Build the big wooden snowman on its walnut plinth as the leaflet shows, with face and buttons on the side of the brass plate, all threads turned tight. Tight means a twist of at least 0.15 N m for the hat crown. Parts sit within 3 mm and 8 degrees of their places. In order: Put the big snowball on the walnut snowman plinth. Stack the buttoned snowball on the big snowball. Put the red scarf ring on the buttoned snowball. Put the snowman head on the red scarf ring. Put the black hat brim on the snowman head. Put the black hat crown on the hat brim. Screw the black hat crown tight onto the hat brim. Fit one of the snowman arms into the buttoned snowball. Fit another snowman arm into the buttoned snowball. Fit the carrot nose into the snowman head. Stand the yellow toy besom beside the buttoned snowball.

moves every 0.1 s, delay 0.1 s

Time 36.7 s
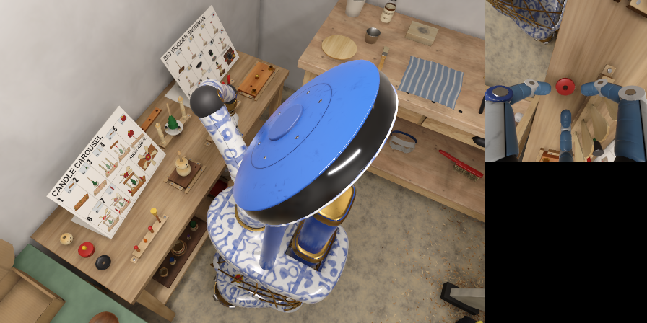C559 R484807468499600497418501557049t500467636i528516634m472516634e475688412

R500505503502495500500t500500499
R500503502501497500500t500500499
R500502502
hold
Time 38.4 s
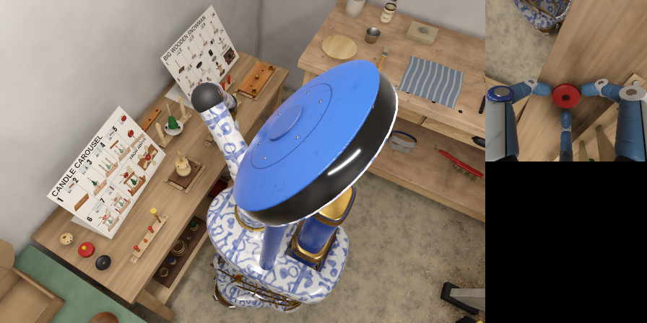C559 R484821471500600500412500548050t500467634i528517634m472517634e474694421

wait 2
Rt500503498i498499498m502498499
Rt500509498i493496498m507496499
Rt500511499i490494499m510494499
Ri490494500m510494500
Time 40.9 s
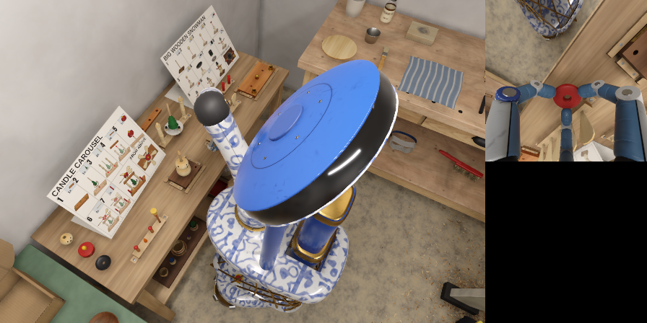C559 R477801449500600501405499533038t500474634i524514633m477514633e481677395

R466460464498489499500
R463461468498488499500
R460463472499488500500t500512493i485493491
R455465479499489500500
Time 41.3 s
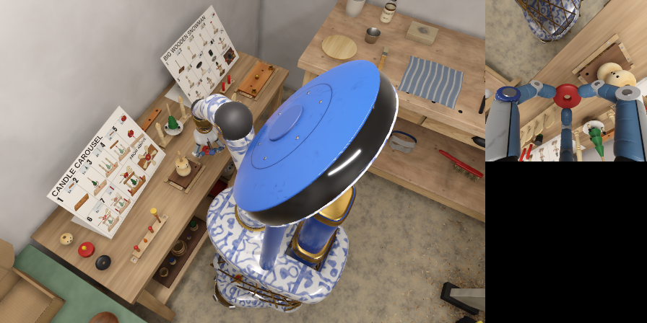C559 R463785433500600500401500516038t500475634i524514633m477514633e497669381

R452468487499489500500
R455478492499490500500
R464488494499493500500
R479496497500496500500
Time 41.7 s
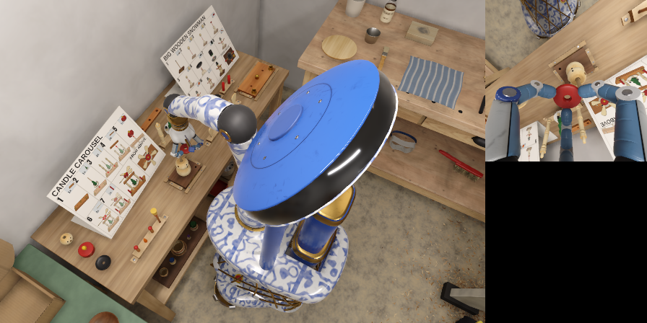C559 R442771426500600500400500499038t500475633i524514633m477514633e494670378

R492501499
R499503500
R500502500
R499501500
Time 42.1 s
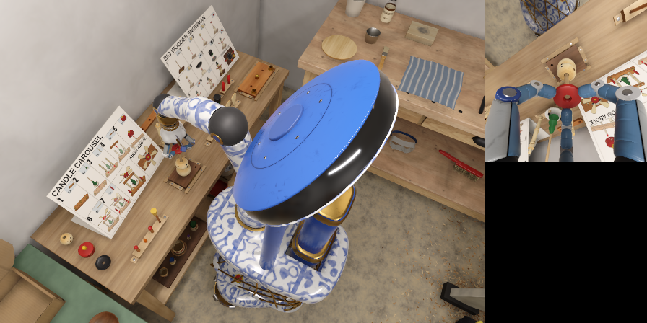C559 R439772425500600500400500497038t500475633i524514633m477514633e492670378

Rm512490492
R500500500
hold
hold
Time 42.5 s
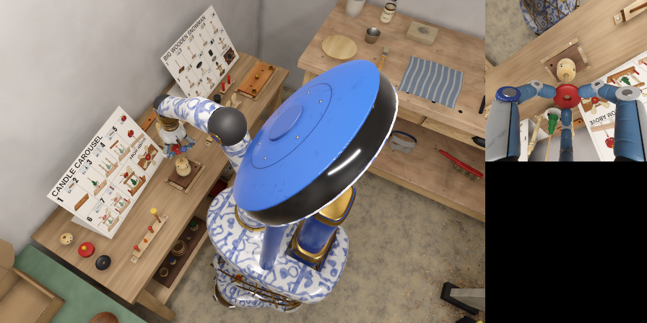C559 R438772425500600500400500497038t500475634i524514633m477514633e492670378

hold
R500502501
R501505501501500501500
R501507501502500501500
R501509501e494501497
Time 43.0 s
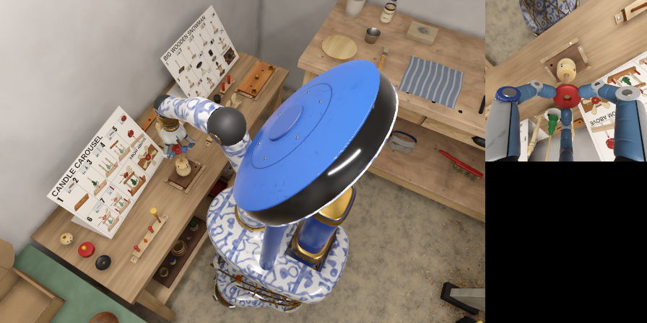C559 R439773426499600501400499497038t500475634i524514633m476514633e492670378

R500512500
R500518500
R500523501
R500527501
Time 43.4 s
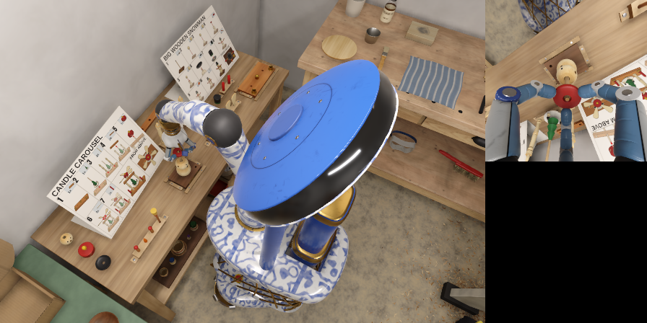C559 R439780426499600502400500497038t500475634i524514633m476514633e486672377

R500527500
R500523500
R500517500
R500510500
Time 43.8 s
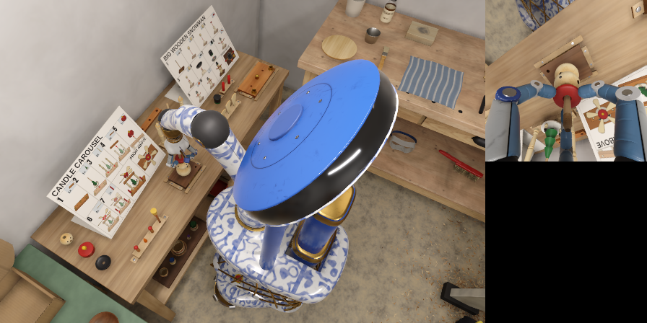C559 R439791426500600502400500497038t500475634i524514633m476514633e479675378

R500505501t500513492i486493492
hold
hold
R500500501
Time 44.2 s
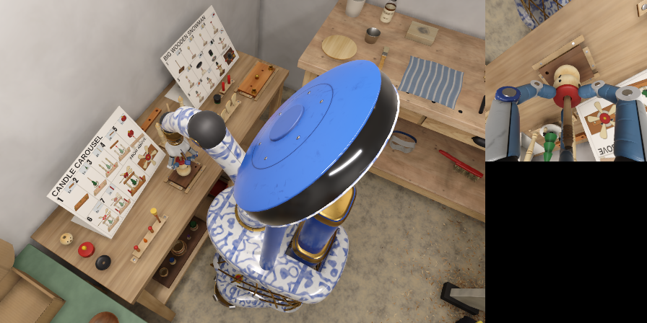C559 R439792425499600502400500497038t500475633i524515633m477514633e478675379

hold
hold
hold
R500500500
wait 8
Rt500507496i492496496m507495496
R499501501t500501500i499500500m501499500
R499502501t500499500i501500500m499500500
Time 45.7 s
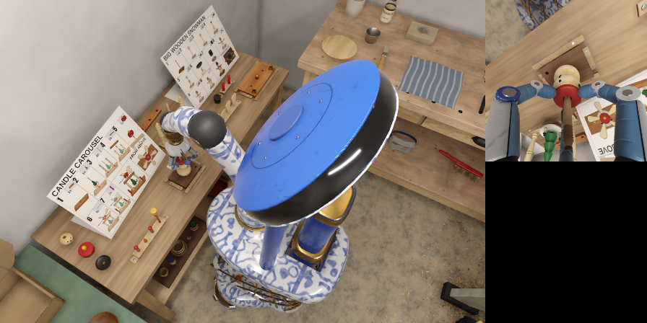C559 R439792425499600502400499497038t500475633i524515633m477514633e478675379

Rt500498500i501501500m498501500
Rt500497500i502502500m497502500
Rt500497500i503502500m497502500
Rt500493501i506503504m495503502
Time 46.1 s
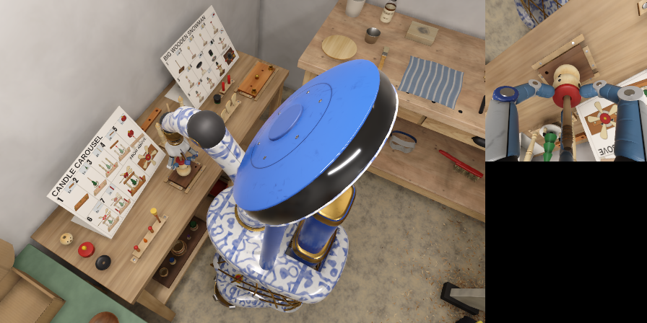C559 R439793426499600502400499497044t500471633i526516633m474516633e478675379

Rt500495501i504502503m496502502
Ri502500501
hold
hold
hold
Rt500500501
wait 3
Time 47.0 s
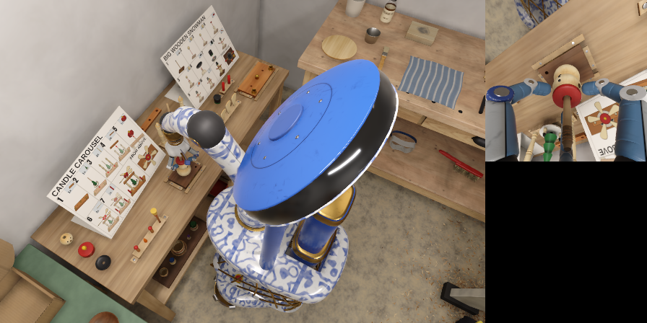C559 R439793426499600502400499497052t500467635i530517635m470517635e478675379

R500497500
R501492500
R501483500
R500477500
R500480500
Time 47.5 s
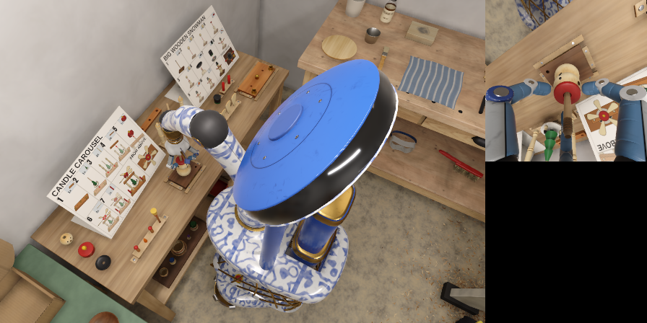C559 R439788426499600502400499497052t500467635i530517635m470517635e483673378

R500487500
R500494500
hold
hold
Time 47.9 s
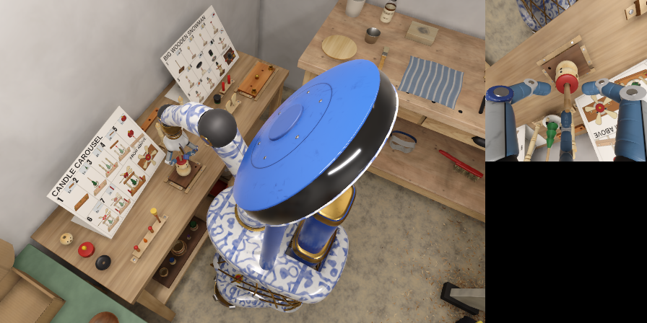C559 R439783426499600502400499497052t500467635i530517635m470517635e485672378

Rt500499500
Rt500493505i505503505m495503505
Rt500481510i518510511m482510511
Rt500466512i529517512m471516512
Rt500465507i533519506m467519506
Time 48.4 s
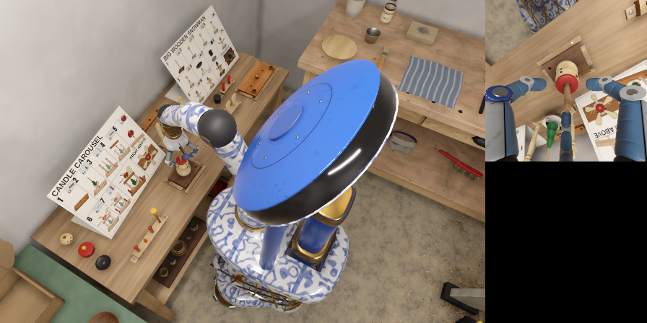C559 R439783426499600502400499497080t500453644i542524644m459524644e485672378

Rt500476501i521512501m479512501
Rt500486498i512507498m488507498
hold
Rt500496499
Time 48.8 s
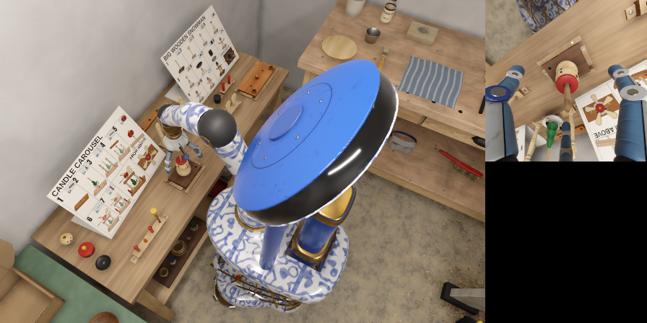C559 R439783426499600502400499497142t500420647i570540647m430540647e485672378

hold
hold
R498495498500499500500t500506500i497498500m502499500
R494487495t500511500i492496500m507496500
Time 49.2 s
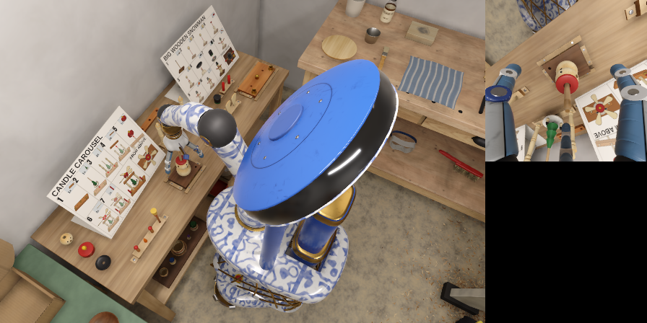C559 R439783425499600502400499497142t500418646i570541646m429541647e485672378

R487472490501499502500t500512500i489494500m510494500
R480459485501498503500t500510500i490494500m510495500
R476451482500497504500t500507500i490494500m509495500
R474448481500497504500t500505500i490494500m509495500
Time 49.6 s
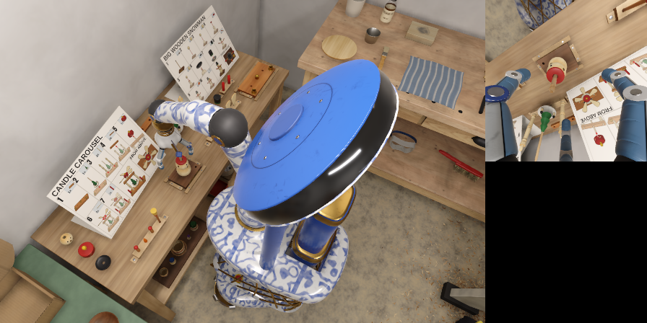C559 R431766419495600503400495493116t500434647i557533647m442534647e495669376

R474447481501497503500t500504500i490494500m509494500
R474447480501497503500t500505500i490494500m509494500
R473447479500497504500t500507500i490494500m509494500
R472451478500497504500t500508500i490494500m510495500
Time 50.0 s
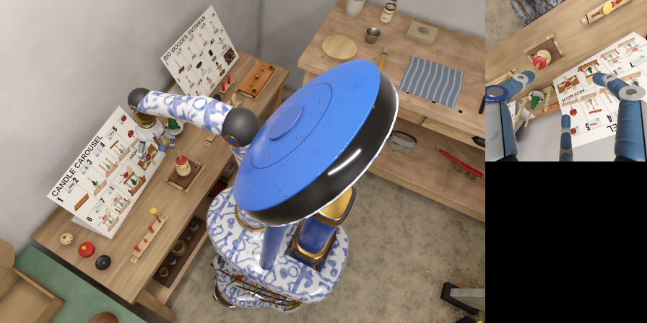C559 R421746412491599504401491489097t500439647i546526647m452527647e499668376

R466463475501497504500t500509500i490494500m510495500
R459476470501497504500t500509500i489494500m510494500
R454488465500497504500t500508500i495497500m510494500e469508484
R451496463501497504500t500510500i495497500m505497500e465511482
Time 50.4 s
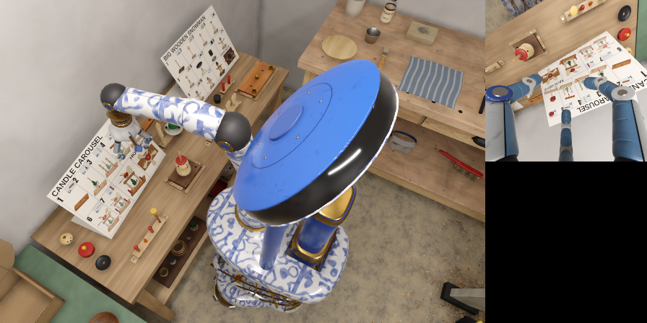C559 R406732400485599505402486485071t500451647i534519647m464521647e494669373

R449500461501496504500t500512500i497498500m505497500
R449501462501497505500t500508500i499500500m502499500
R449501462501497505500t500503499i493496498m509495498
R449501462501497505500t500502500i499499500m502499500
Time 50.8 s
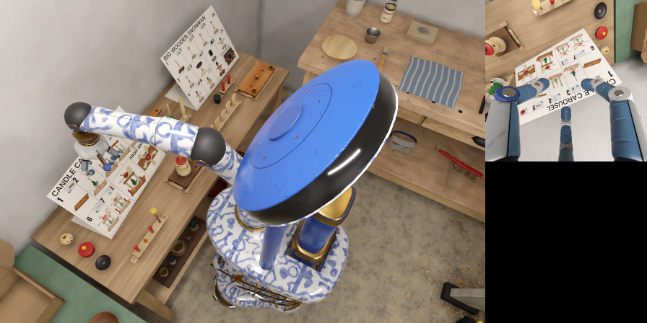C559 R381731381479598506404480480055t500462647i530517646m470517647e475677364

R450505463501497505500t500503499i497498499m503498499
R453512465501497505500t500509499i493496498m507496498
R458526469501497505500t500500501i501501500m499501500
R463539472501497505500t500500501m496502501
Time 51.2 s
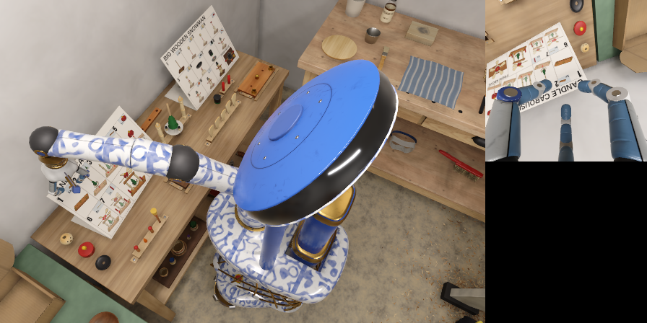C559 R362737366473596507406476476043t500468646i524514645m476514645e459689358

R466546475501497505500
R467549476501497505500e480526485
R468550477501497505500e479529485
R469551477501497505500
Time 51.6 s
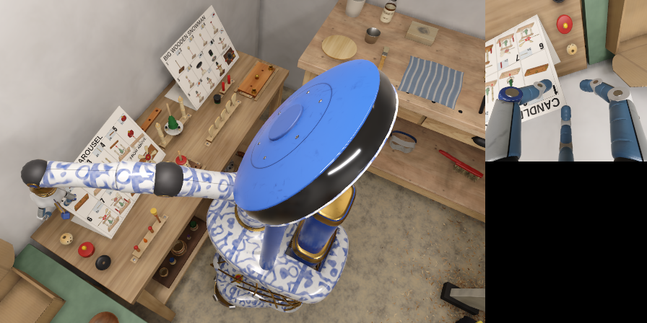C559 R347757355468594508409471471051t500466647i529517646m471517647e449701353

R474553481501497504500
R480557486501498503500
R488561492
R495563497500499502500
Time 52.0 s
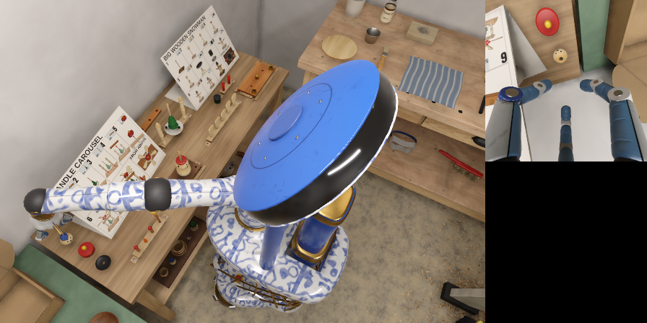C559 R339781348464593508410469468051t500466647i529517646m471517647e442714349

R499561500
R500555500
R500538501
R501520501
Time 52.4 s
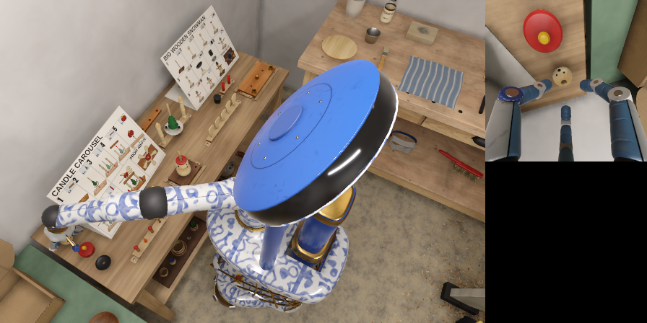C559 R338802348463593508411468468051t500466647i529517646m471517647e440720347

R501509501
R500506500
hold
hold
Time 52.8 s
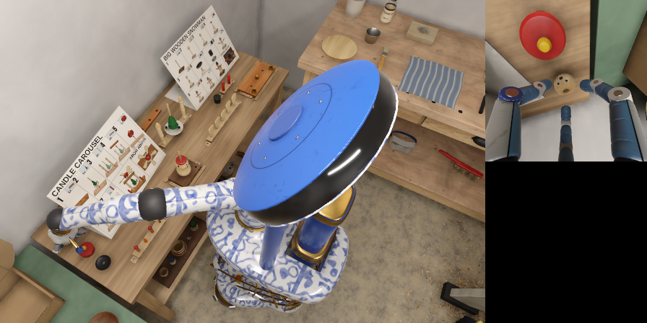C559 R338806348463593508411467468051t500466647i529517646m471517647e439723347

hold
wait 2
R500502502
R498505503
R495512504
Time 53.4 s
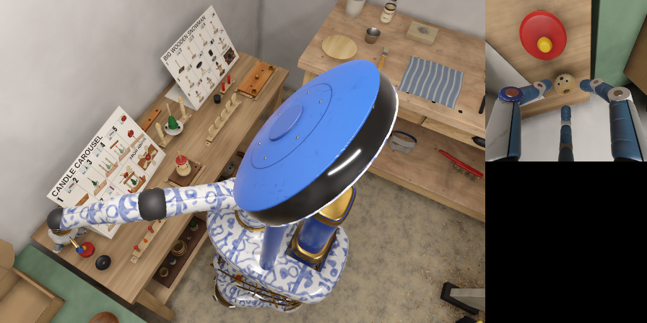C559 R338807348463593508411467468051t500466647i529517646m471517647e439723347

R493517504
R493517504
R495513502
R497508501500500500500
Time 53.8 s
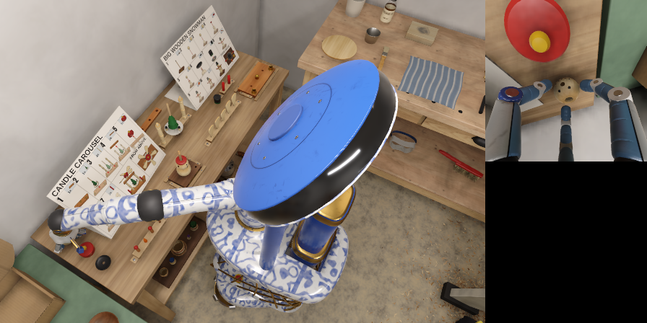C559 R335814350463593508411467468051t500466647i529517646m471517647e436730349

R498505501
hold
hold
Rt500503500i499499501m503499500
Rt500508500i494496501m508496500
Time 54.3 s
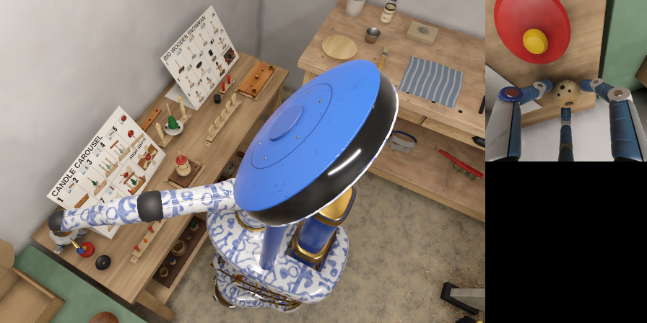C559 R335815350463593508411468468051t500467647i529517646m471517647e435732350

R500500500t500506500i495497500m505497500
Rt500505499i494497498m506496498
Rt500509497i488493495m512493495
Rt500514494i483490492m517490492
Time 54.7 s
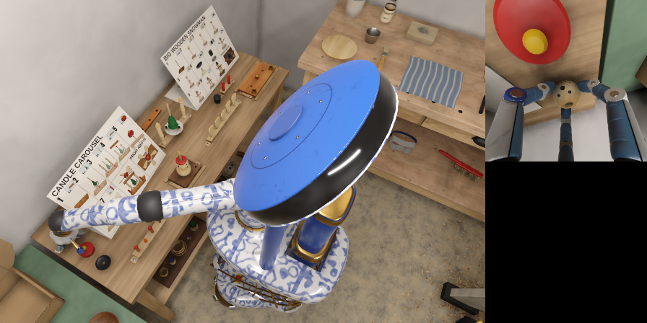C559 R335815350463593508411468468041t500472647i525514647m475514647e435732350

Rt500513495
Ri484491493m516491493
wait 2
R500499500
R500496500
R500486500
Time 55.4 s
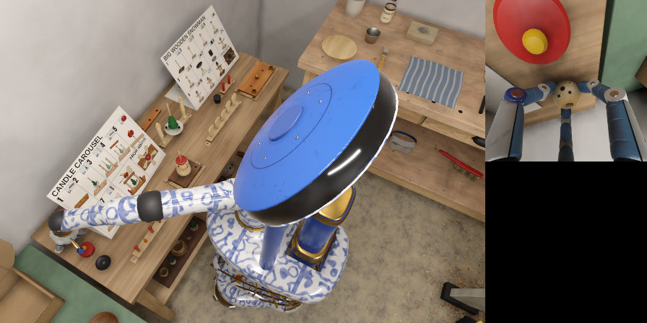C559 R335815350463593508411468468039t500474646i524514646m476513646e435732350

R501474500
R501459500
R500448500e507480500
R500443501e506482501
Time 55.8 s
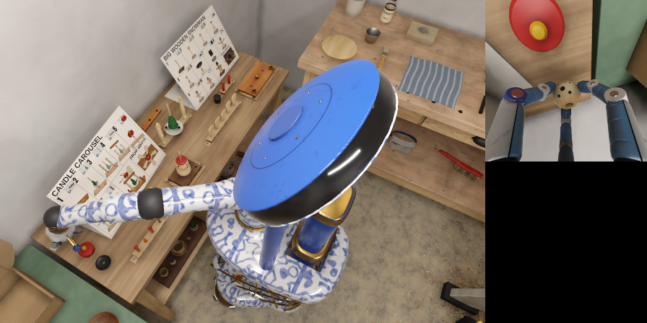C559 R335805350463593508411467468039t500474646i524514646m476513646e437726350

R501442501
R505442503
R510443507
R517444512
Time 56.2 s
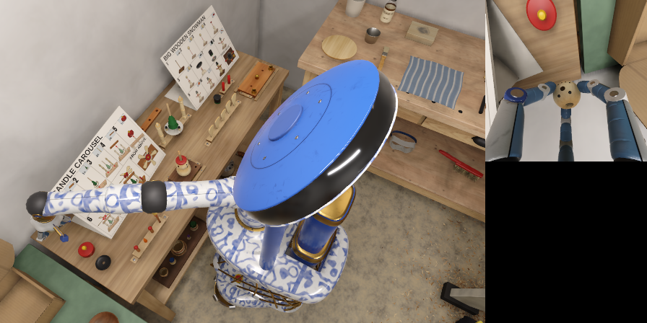C559 R336780351463593508411467468039t500474646i524514646m476513646e440717351

R523446516500501499500
R526446518
R527446519m516492493
R527447519
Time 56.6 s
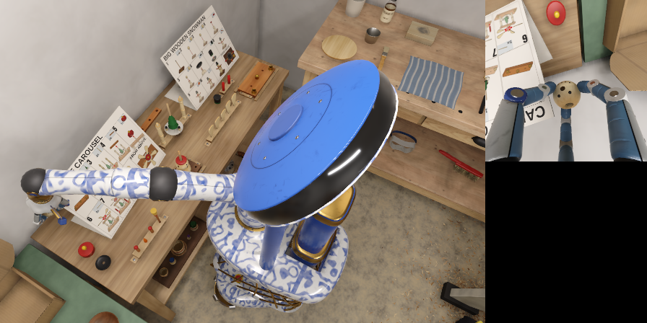C559 R346753358463593508411467468039t500474646i524514646m476513646e452698355

R528447519
R528449520
R530453521500501499500
R536465525e532474506
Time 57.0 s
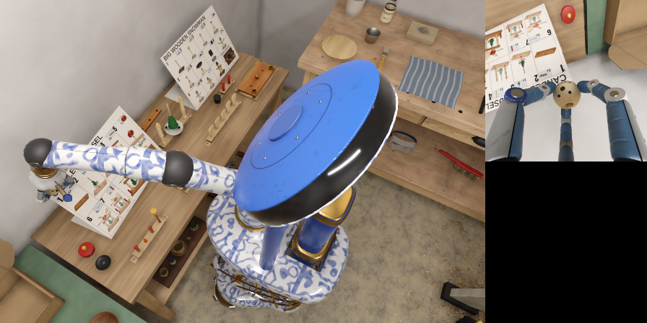C559 R356733365463593508411467468039t500474646i525514646m476514646e459689358

R543479530
R548490534
R551497537
R553500537500501499500
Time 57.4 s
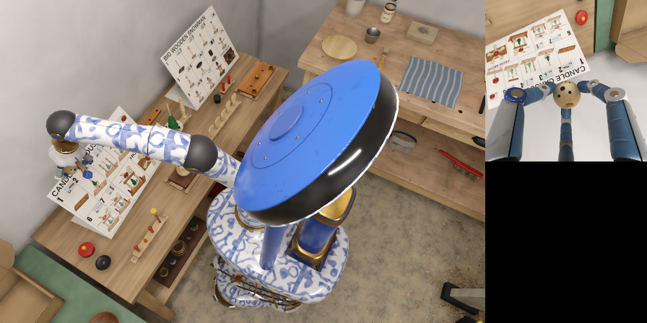C559 R373723378463593508411467469039t500474646i525514646m476514646e476676363

R553500536
R553500537
R552501537
R551506535501501499500
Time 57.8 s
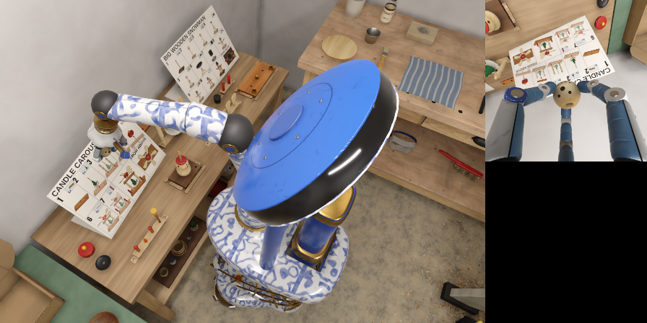C559 R399723396463593508411467470039t500474646i525514646m476514646e504668375

R547513533
R542526529
R537538526e529503514
R534545524500501499500
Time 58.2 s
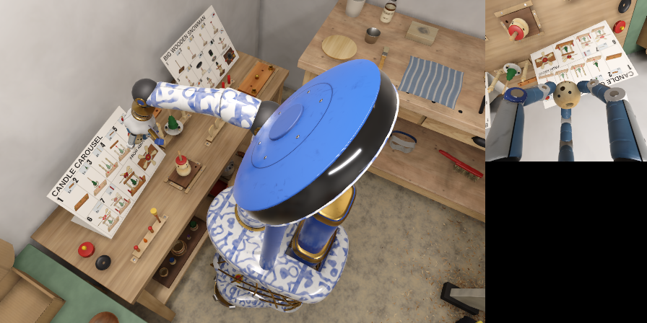C559 R416729409463592509411467470039t500474646i525514646m476514646e518667381

R532548523
R532548522
R531547521
R527543518
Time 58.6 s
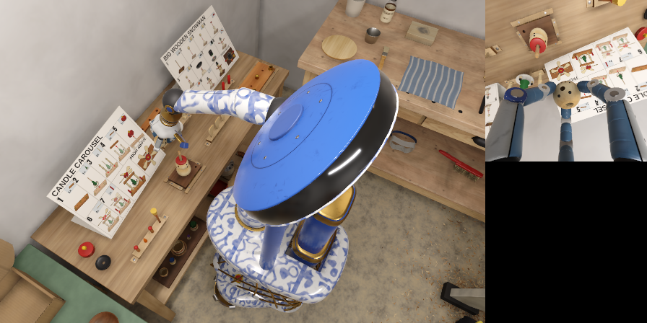C559 R430750419463593509410467470039t500474646i525514646m477514646e526669385

R520537513
R511524507
R504511503
R501504501
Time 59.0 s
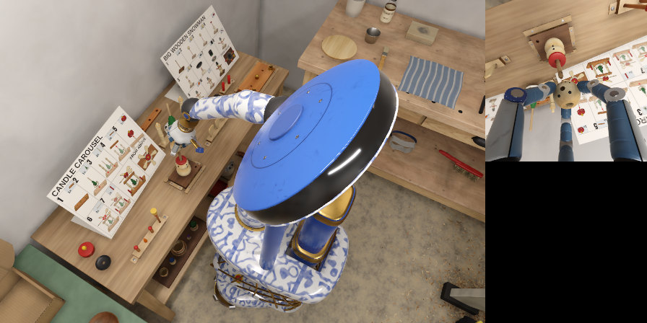C559 R439766425463593509410467471039t500474646i525514646m477514646e525669386

R500502500
R500501500
hold
hold
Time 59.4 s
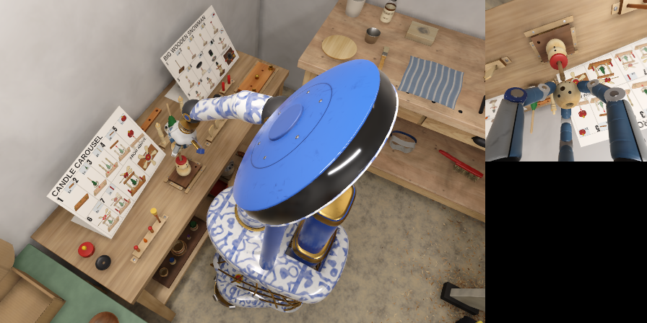C559 R439767425464593509410468471039t500474646i525514646m477514646e524669385

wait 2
R500501500
R500502500
R500504500
R500506501501500500500
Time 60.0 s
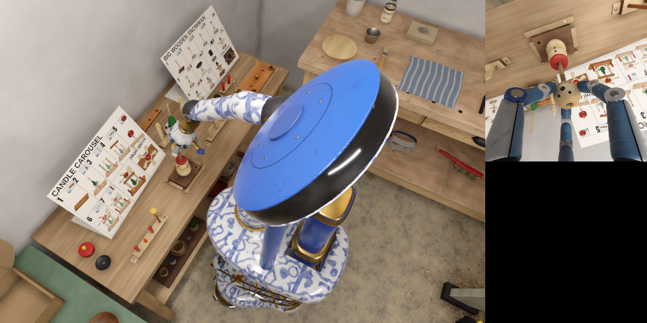C559 R439767425464593509410468471039t500474646i525514646m477514646e524669385

R499508501
R499511500
R500515500e490500502
R501518500e486499501
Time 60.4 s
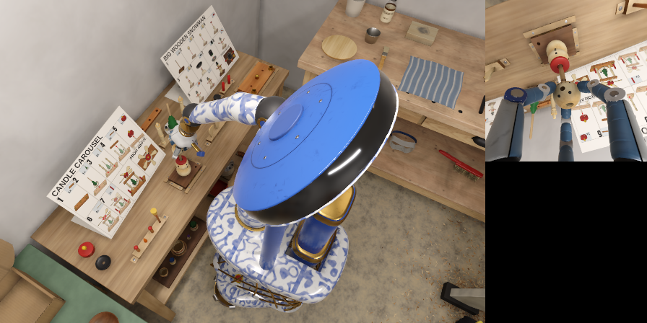C559 R439773425464593510410468470039t500474646i525514646m477514646e520668385

R500519500
R499517500
R500516500e484501501
R500514501e492502509
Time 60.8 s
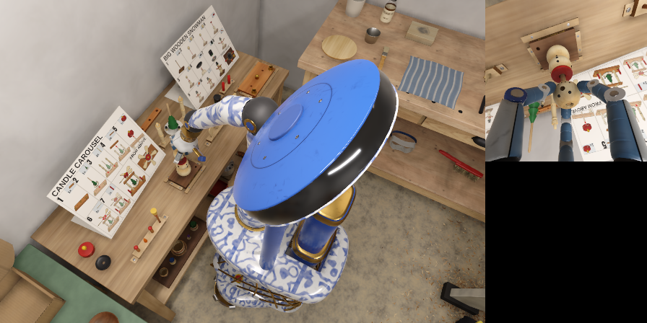C559 R439779425464593510410468470039t500474646i525514646m477514646e513668384

R500514501e497503515
R500512500
R500507500
R500502500
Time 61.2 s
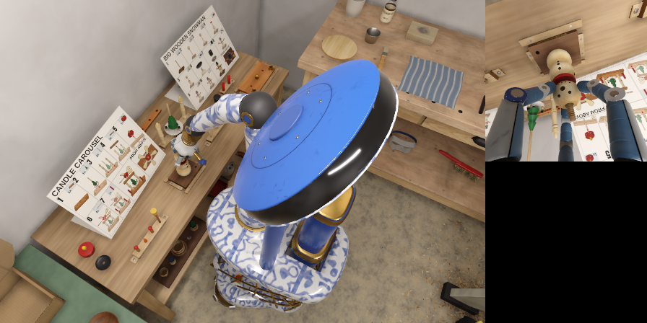C559 R439785426464593510410468470038t500474646i525514646m477514646e511669389

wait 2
Rt500510497i488493496m512494496
R500501500t500503499i496498499m504498499
Rt500499500i501500500m499500500
Rt500499500i501501500m499500500
